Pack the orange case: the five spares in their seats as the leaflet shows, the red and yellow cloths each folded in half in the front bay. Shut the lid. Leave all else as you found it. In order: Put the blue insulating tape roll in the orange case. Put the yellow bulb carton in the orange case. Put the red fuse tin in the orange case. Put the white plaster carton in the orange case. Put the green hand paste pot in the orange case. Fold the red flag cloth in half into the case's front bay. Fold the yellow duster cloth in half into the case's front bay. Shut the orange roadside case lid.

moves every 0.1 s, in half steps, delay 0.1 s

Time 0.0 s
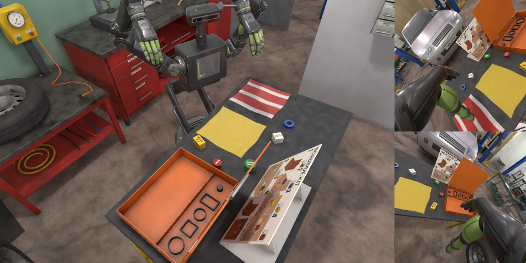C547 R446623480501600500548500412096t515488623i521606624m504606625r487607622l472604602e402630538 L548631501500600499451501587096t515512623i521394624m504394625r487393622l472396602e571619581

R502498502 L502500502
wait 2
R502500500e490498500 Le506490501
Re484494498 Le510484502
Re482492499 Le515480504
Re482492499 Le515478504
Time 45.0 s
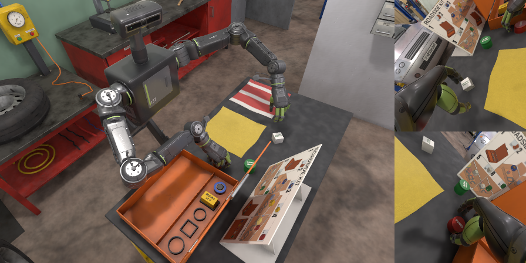C547 R511724415500600500593500462058t515510624i524584625m506584625r490540566l479539560e433674369 L582701465500600500483500599058t515490624i523417625m507417626r490460566l478461560e542638552

hold
Rt500505500i500495500m500495500
hold
Rt500505500i500495500m500495500
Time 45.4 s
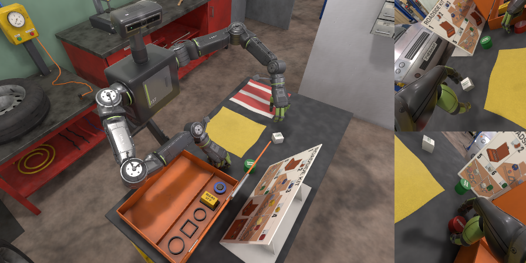C547 R511724415500600500593500462057t515511624i524582625m506583625r490540566l479539560e433674369 L582701465500600500483500599058t515490624i523417625m507417626r490460566l478461560e542638552

Rt500504500i500495500m500495500
Rt500504500i500495500m500495500
Rt500504500i500495500m500495500
Rt500504500i500495500m500495500
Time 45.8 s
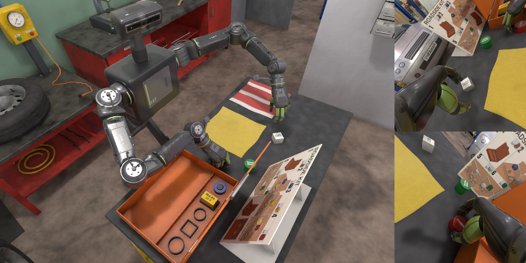C547 R511724415500600500593500462044t515517624i524575625m506575625r490540566l479539560e433674369 L582701465500600500483500599058t515490624i523417625m507417626r490460566l478461560e542638552

Rt500504500i500495500m500495500
Rt500499500i500495500m500499500
Ri500495500
Rt501514498i499495499m500493498r500500499l500500499
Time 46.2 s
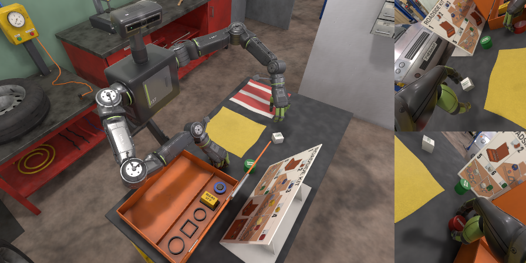C547 R511724415500600500593500462038t515518625i524570626m506572626r490540566l479539560e433674369 L582701465500600500483500599058t515490624i523417625m507417626r490460566l478461560e542638552

Rt502528493i498490497m500488496r500500497l501500497
Rt502528493m500488496
Rt502527493i499488497m500487496r500500497l501500497
Ri499487497r500500497l501500497
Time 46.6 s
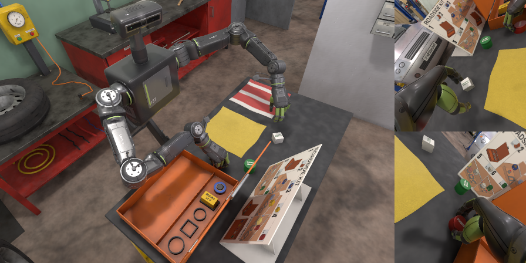C547 R511724415500600500593500462034t516521624i524569625m506571625r490540564l479539558e433674369 L582701465500600500483500599058t515490624i523417625m507417626r490460566l478461560e542638552

hold
Rr500500497l500500498
Rr500500497l500500498 L498498498
R498490500 L507502491
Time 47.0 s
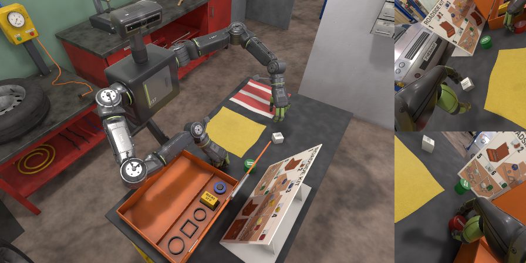C547 R511724415500600500592500462034t515521624i524568626m506571625r490540560l479539555e433674369 L582701465500600500483500599058t515490624i523417625m507417626r490460566l478461560e542638552

R498478500r500501498l500501498 L517506481
R498460498 L532512471
R495446495500504500500 L539518464
R492434485500510498500m499486495r499501499l500501499 L534516469
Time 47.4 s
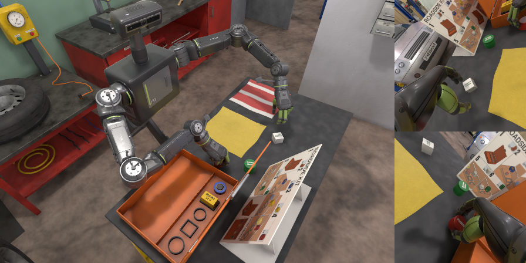C547 R511720415500600500592500462034t515521624i524568626m506571625r491540558l479540552e433672368 L587703462499600500483500599058t515490624i523417625m507417626r490460566l478461560e544639546

R486434474499518496500 L523512478
R480442461499526494500 L510504488
R476452447499532494500r500502499l500501499
R472472435499534494500t502528492i498487496m500486495
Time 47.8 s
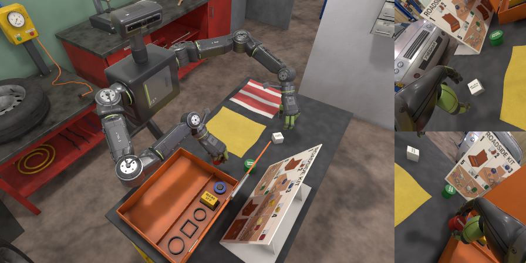C547 R509707409503600500587497450034t515521625i524568626m505571625r490541557l478541552e432665366 L593706457499600500483500599058t515490624i523417625m507417626r490460566l478461560e546642538

R471486428499536494500t502526493i498488497
R468496424499536494500
R468500424499536494500
R468502422497536494500
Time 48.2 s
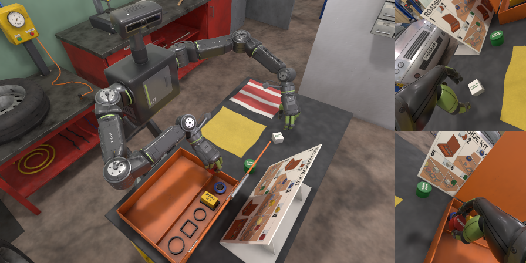C547 R504704394507600498571494430034t515521625i524568626m506570625r490543556l478542551e423664362 L593706457500600500483500599058t515490624i523417625m507417626r490460566l478461560e546642538

R468502422497536494500
R468500424499534494500
R468500424499534494500
R469506426499536494500
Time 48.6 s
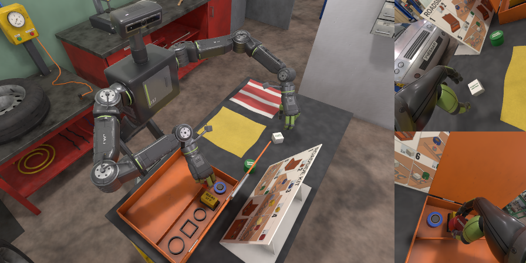C547 R498704377511599495550490414034t515521625i524568626m506570625r490543556l478542551e414664360 L593706456500600500483500599058t515490624i523417625m507417626r490460566l478461560e546642538

R469512428497536494500
R474520433497532494500
R475524441499530494500
R481520456499524496500
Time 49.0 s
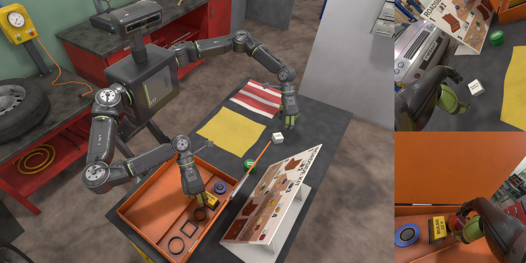C547 R492707362513599491526488404034t515521625i524568626m506570625r490543556l478542551e407665360 L593706456500600500483500599058t515490624i523417625m507417626r490460566l478461560e546642538

R488512472497516496500
R494504487498506498500
R495500497
hold
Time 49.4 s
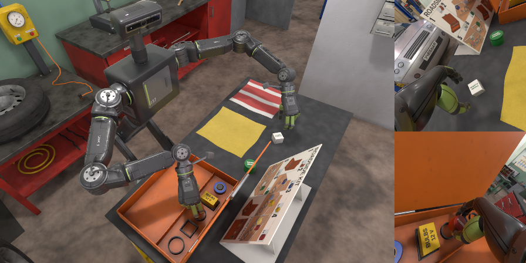C547 R489711354515598489513487402034t515521625i524568626m506570625r490543556l478542551e405666360 L593706456500600500483500599058t515490624i523417625m507417626r490460566l478461560e546642538

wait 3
R500498502 L498498502
R501498504
hold
L498496502
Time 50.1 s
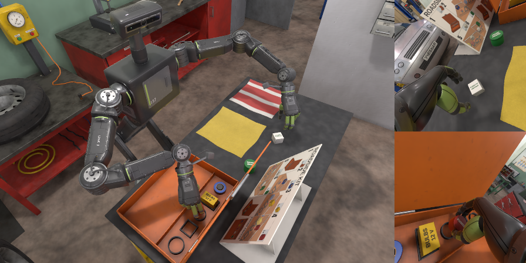C547 R489711355515598489513487402034t515521625i524568626m506570625r490543556l478542551e405666360 L593706457500600500483500599058t515490624i523417625m507417626r490460566l478461560e546642538

hold
hold
R500506500 L498498500
R502516502502502500500
R503526504
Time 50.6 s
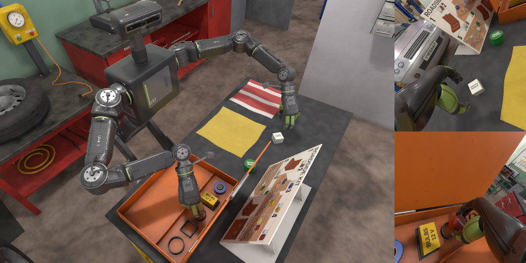C547 R490711355515598489513487402034t515521625i524568626m506570625r490543556l478542551e405666360 L593706457500600500483500599058t515490624i523417625m507417626r490460566l478461560e546642538

R503530504502500498500
R500524502
R498518500
R496510503
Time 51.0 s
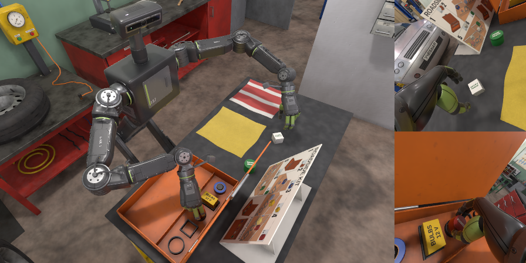C547 R491717355515598490513488402034t515521625i524568626m506570625r490543556l478542551e406669360 L593706457500600500483500599058t515490624i523417625m507417626r490460566l478461560e546642538

R496506503500500502500
R496502503
R496502501502500502500
R498500500505500505500
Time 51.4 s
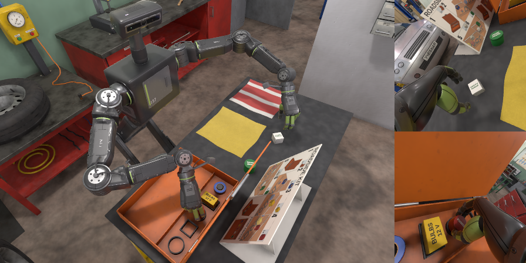C547 R490719356514598490513489401034t515521625i524568626m506570625r490543556l478542551e406669361 L593706457500600500483500599058t515490624i523417625m507417626r490460566l478461560e546642538

R500500500507500509500
R502502500508500511500
R502502498508500511500
R502504498510500511500
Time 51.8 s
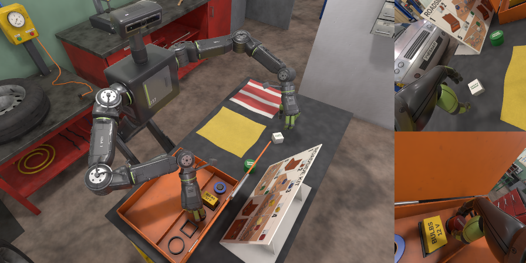C547 R490720355509599495513494401034t515521625i524568626m506571625r490543556l478542551e408669361 L593706457500600500483500599058t515490624i523417625m507417626r490460566l478461560e546642538

R502504500510500511500
R502508500505500507500
R500510500503500504500t502528492i498487496
R500510500t502526492
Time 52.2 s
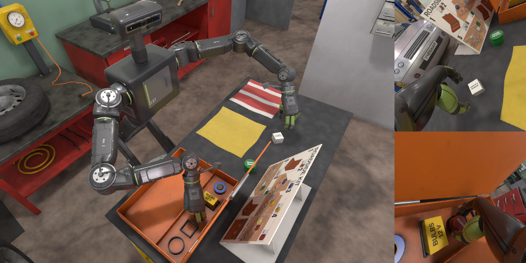C547 R491722355501600501513500401034t515521624i524568626m506571625r490543556l478542551e411669361 L593706457500600500483500599058t515490624i523417625m507417626r490460566l478461560e546642538

R500506500
R498504500t502528492
Rt502532490i498486496m500485495
Rt503535488i497484495m500483494
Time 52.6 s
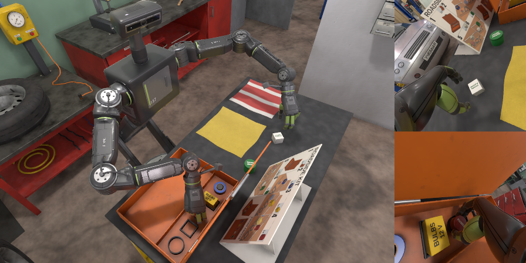C547 R491723355501600501513501401034t515520624i524568625m506570625r490543556l478542551e411669361 L593706457500600500483500599058t515490624i523417625m507417626r490460566l478461560e546642538

Rt503536488i497483495
Rt502528492i498487496m500487495
Rt501510498i500496499m500495499
Rt500499500i501501500m500501500
Rt500497500i500503500m500503500
Rt500495500i500505500m500505500
Rt500494500i500511500m500508500r500500503l500498504
Rt500497500i500512500m501509500r500499504l500499503
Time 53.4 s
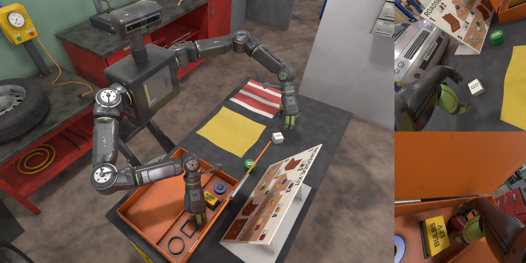C547 R491723355501600501513501401040t515517624i524570625m506573625r490543556l478542551e411669361 L593706457500600500483500599058t515490624i523417625m507417626r490460566l478461560e546642538

Rt500499500i500505500m501509501r500498507l501498506
R498498500t500501500m501502500r500499504l501500503 L498498500
R498488500i500498500m500498500r500501503l500500503 L498508500
R498474500t500501500m500497500r500500502l500500502 L498520500
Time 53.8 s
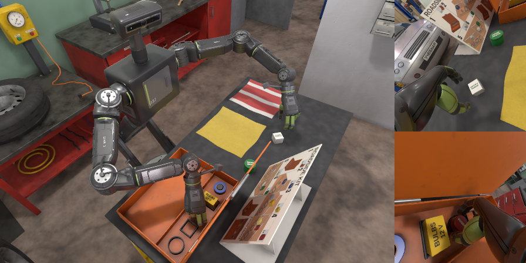C547 R491724355501600501513501401052t515514624i524579625m506582625r490541562l479540556e411669361 L593706457500600500483500599058t515490624i523417625m507417626r490460566l478461560e546642538

R498456500t500501500r500500502 L498524500500502498500e503510491
R498440502 L498522500e503508491
R501432508500496500500r500499501l500500501 L496514501e501502494
R507432519500492500500t500494500i500506500m500506500r500499501 Le501504496
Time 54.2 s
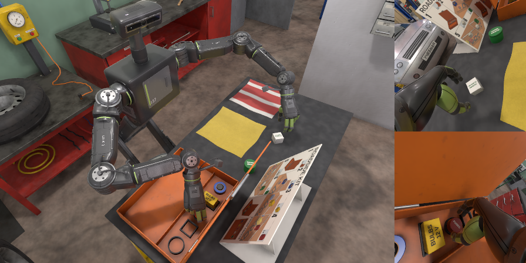C547 R491716355501600501513501401049t515515624i524579625m506579625r490541564l478540558e411666360 L593711457500600500484500599058t515490624i523417625m507417626r490460566l478461560e546644538

R518448540500484500500t500490500i500510500m500510500
R528468563500474500500r500500501l501499501
R536484578500466500500r500500501
R541494587500462500500m500501500
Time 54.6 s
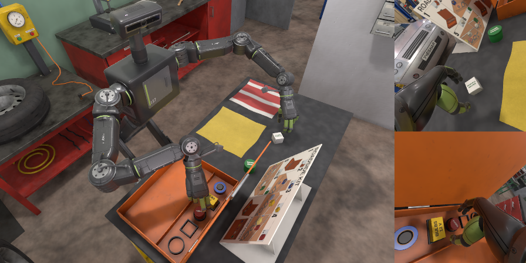C547 R495705363501600501525501403066t515507624i524587625m506587625r490540566l478539559e415662360 L593712457500600500484500599058t515490624i523417625m507417626r490460566l478461560e546645538

R542498589500462500500
R543498587500462500500
R552500579500462500500e553508518
R561500570500460500500e556508522
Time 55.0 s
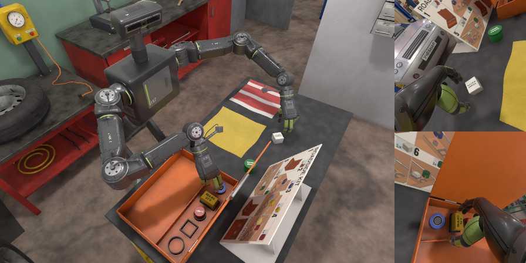C547 R504704382500600500551500414069t515505624i524588625m506588625r490540566l479539560e424663363 L593712457500600500484500599058t515490624i523417625m507417626r490460566l478461560e546644538

R573502558502460500500e554508524
R580502549502462498500
R584504546502462498500
R585504544500462498500
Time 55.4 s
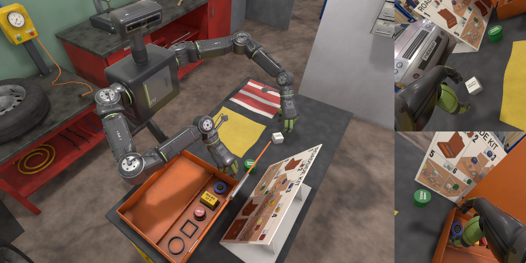C547 R519705395499600501573501432069t515505624i524588625m506588625r490540566l479539560e437664368 L593712457501600500484500599058t515490624i523417625m507417626r490460566l478461560e546644538

R581502540500464498500
R574500537500466498500
R557500528500474498500
R535498517502482498500
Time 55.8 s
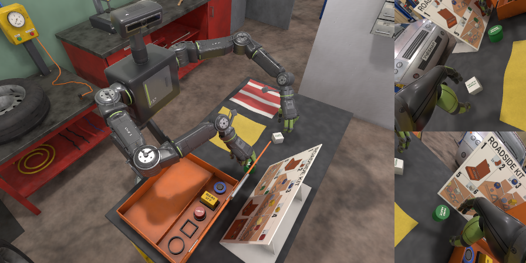C547 R537706404499600500589501455069t515505624i524588625m506588625r490540566l479539560e448663375 L593712457500600500484500599058t515490624i523417625m507417626r490460566l478461560e546644538

R515498508
hold
R498498500500500498500
hold
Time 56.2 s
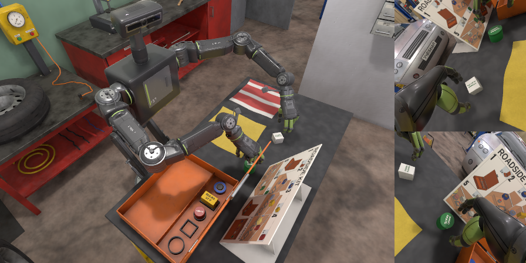C547 R543706407499600501593501462069t515505624i524588625m506588625r490540566l479539560e452663377 L593712457500600500484500599058t515490624i523417625m507417626r490460566l478461560e546644538

L498498498
L495502495
L488508488
L483516480500498500500
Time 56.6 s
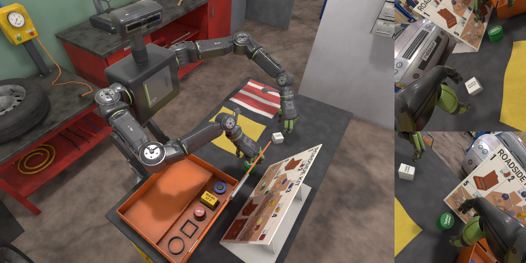C547 R543706407500600500593500462069t515505624i524588625m506588625r490540566l479539560e452663377 L592713456500600500484500599058t515490624i523417625m507417626r490460566l478461560e546644537

L480524475
L482530476500498500500
L485534482
L491534491
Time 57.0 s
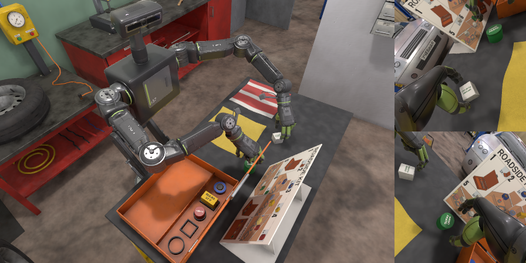C547 R543706407500600500593500462069t515505624i524588625m506588625r490540566l479539560e451663377 L589719451500600500483500598058t515490624i523417625m507417626r490460566l478461560e547646534

L495528497500500500500
L496520501
L496512501
L498504500
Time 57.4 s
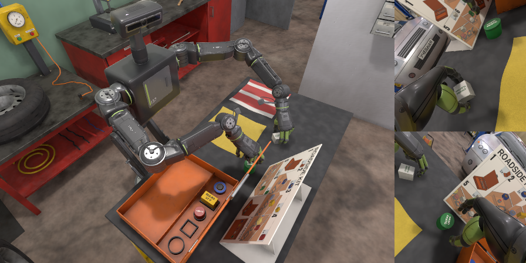C547 R543706407500600500593500462069t515505624i524588625m506588625r490540566l479539560e452663377 L589725450500600500483500598058t515490624i523417625m507417626r490460566l478461560e547650532

hold
hold
Lt500494500i500505500m500505500
hold
Li500505500m500506500
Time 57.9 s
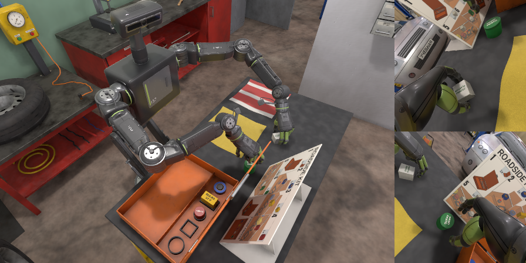C547 R543706407500600500593500462069t515505624i524588625m506588625r490540566l479539560e451663377 L589725450500600500483500598056t515489624i523418625m507418626r490460566l478461560e547650532

Lt500496500i500505500m500506500
Lt500496500i500505500m500506500
Lt500496500i500505500m500506500
Lt500496500i500505500m500506500
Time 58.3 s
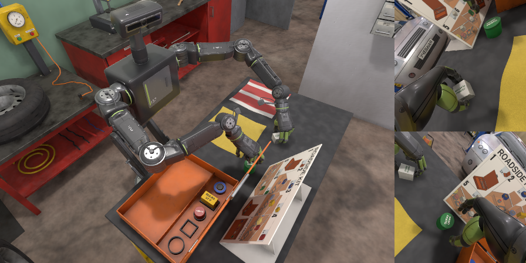C547 R543706407500600500593500462069t515505624i524588625m506588625r490540566l479539560e451663377 L589725450500600500483500598043t515483624i523425625m507426626r490460566l478461560e547650532

Lt500501500i500505500m500501499
Lt500499500i501500500m500502499
Lt501485498i500505499m499507498r500500498l501500499
Lt502471493i499511497m499513496r500500497l501500497
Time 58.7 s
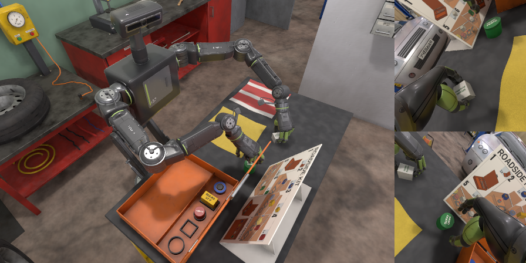C547 R543706407500600500593500462069t515505624i524588625m506588625r490540566l479539560e451663377 L589725450500600500483500598040t515483625i524428626m507428625r490460566l478461560e547650532

Lt503463488i498516496m499518494
Lt503465488i498517495r500500497l501500497
Lt503465488i498519495m499520493r500500497
Ll500500498
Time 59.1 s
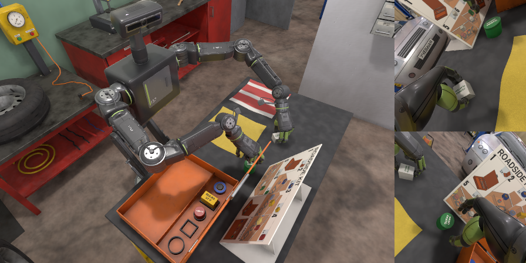C547 R543706407500600500593500462069t515505624i524588625m506588625r490540566l479539560e452663377 L589725451500600500483500598035t516479624i524429625m506429625r490460563l479461557e547650532

Lr500500497l500500498
hold
Li498518495m500518493r500499497l500499498
hold
L496496499t502465487r500499498l500499498
hold
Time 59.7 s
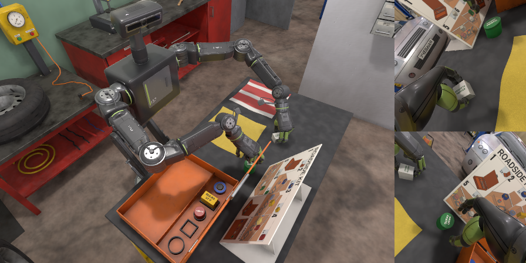C547 R543706407500600500593500462069t515505624i524588625m506588625r490540566l479539560e452663377 L589725451500600500483500598035t516479625i523429625m506430626r490460558l478460553e547650532

hold
Lt502465488r500499499l500499499
hold
hold
R496504499 L496488501r499499499
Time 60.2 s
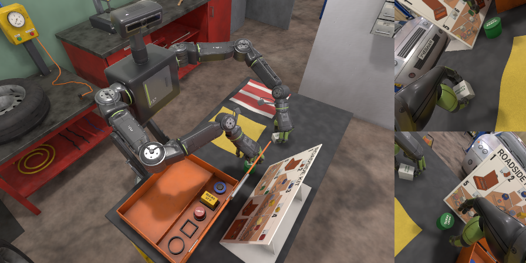C547 R543706407500600500593500462069t515505624i524588625m506588625r490540566l479539560e451663377 L589725450500600500483500598035t515479624i523429625m506430626r490459557l478458551e547650532

R496508499e500502500 L496474501e500484498
R496510501e500510502 L494456501e501474504
R496508501498500498500 L488442500500502500500e499470506
R496506501 L474432502500508498500
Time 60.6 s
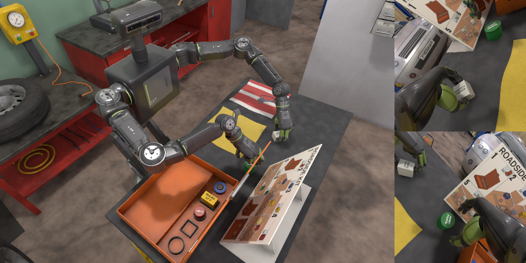C547 R543708407500600500593500462069t515505624i524588625m506588625r490540566l479539560e451664377 L588721450500600500483500598035t515479624i523429625m506430626r490458556l478458551e547647533

L458426502498512498500
L438438505496516499500
L418452504495520497500
L404472504495522497500e489480536
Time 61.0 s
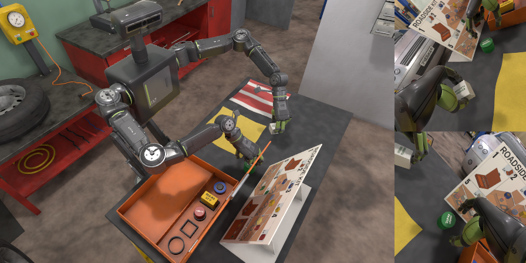C547 R542709407500600500593499462069t515505624i524588625m506588625r490540566l479539560e451665377 L580707451501600498491502600035t515479624i523429625m506430626r489458556l478458551e545640540

L396488506495524497500
L394498506496522499500
L394498506496522499500
L394498506496522499500e491494524
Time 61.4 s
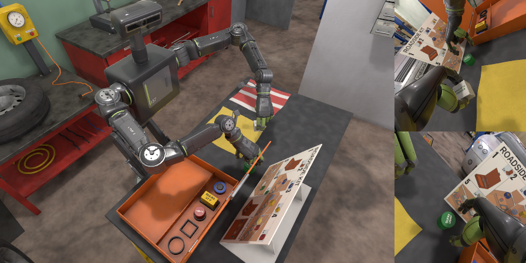C547 R542709407500600500593499462069t515505624i524588625m506588625r490540566l479539560e451665377 L559704452503600494507506600035t515479624i523429625m506430626r489458556l478458551e543637548

L390498506496522499500e493492519
L392498506495522497500e495494509
L391498504495522497500e498494502
L396500493494522499500e504492485
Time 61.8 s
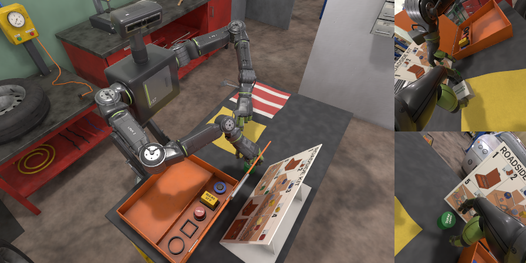C547 R542709407500600500593499462069t515505624i524588625m506588625r490540566l479539560e451665377 L537704453504599490524509597035t515479624i523429625m506430626r489458556l478458551e541636552

L400498479494522499500
L405498462495522497500
L411500447495522497500
L412500438495524497500
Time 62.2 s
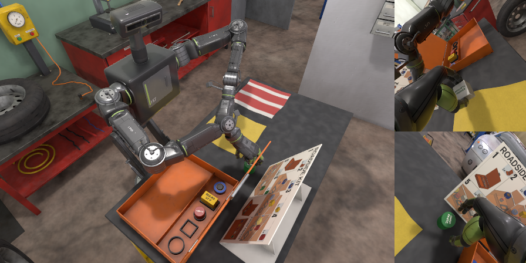C547 R542709407500600499593499462069t515505624i524588625m506588625r490540566l479539560e451665377 L516704449504599485539512591035t515479624i523429625m506430626r489458556l478458551e543633545

L416498436493522497500
L420498439494520499500e503498400
L427498446496518499500
L445498460496514499500
